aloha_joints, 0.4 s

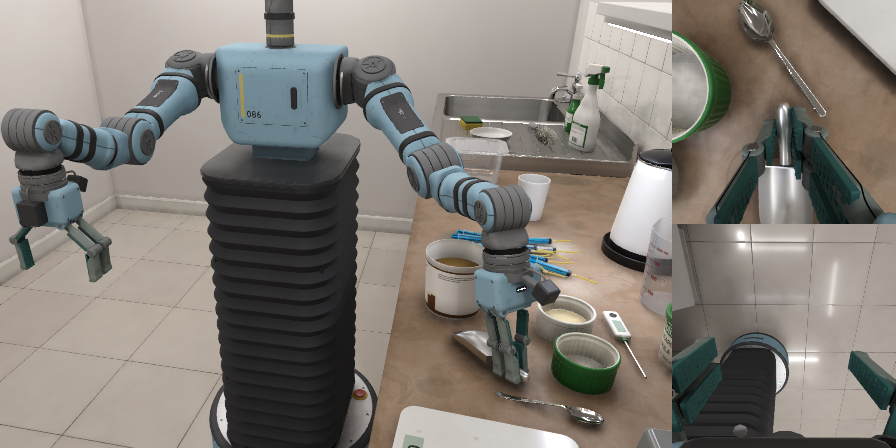R joints 70 0 45 0 -115 0, 553 -212 106, 0 0 -100, 0 -100 0, 120. L joints 58 30 41 11 -86 -165, 538 497 25, 22 17 -96, 62 -78 0, 15. Torso joints 328. Camera 1223 373 536, -89 -18 -41, -20 98 0
[1.012, 0.522, 0.709, 0.200, -1.505, -2.875, 0.12, 1.217, -0.001, 0.792, -0.001, -2.009, 0.000, 1.00, 0.328]

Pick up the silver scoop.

[1.003, 0.523, 0.737, 0.197, -1.527, -2.844, 0.00, 1.216, -0.001, 0.793, -0.001, -2.010, 0.000, 1.00, 0.328]
